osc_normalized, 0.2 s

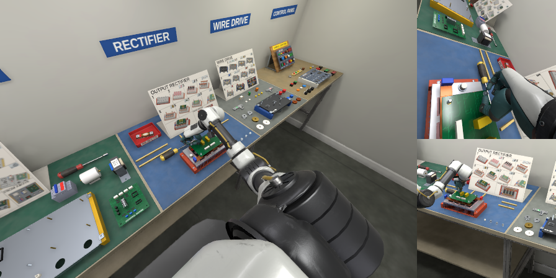R 507 -315 82, 5 7 -100, 61 79 9, 6, tips 18 32 106, 18 63 107, 7 43 74, -10 41 66, -21 39 59. Base. Head -40 48. Camera 52 -55 699, 51 -43 -74, -64 -77 0

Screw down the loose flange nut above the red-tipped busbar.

[0.002, -0.001, 0.001, 0.000, 0.000, 0.000, 1.00, 0.001, 0.013, 0.000, 0.003, -0.012, 0.000, 0.000, 0.000, 0.000, 0.000, 0.000, 0.000, 0.000, 0.000, 0.000, 0.000, 0.000, 0.000, 0.000, 0.000]
